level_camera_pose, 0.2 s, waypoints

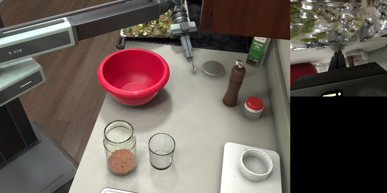R 187 802 1021, 20 52 -83, 97 0 24, 2. Camera 821, 0 72 69, 100 0 0
R547700505520552417597500524002

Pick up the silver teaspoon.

R547701505520552417597500524000
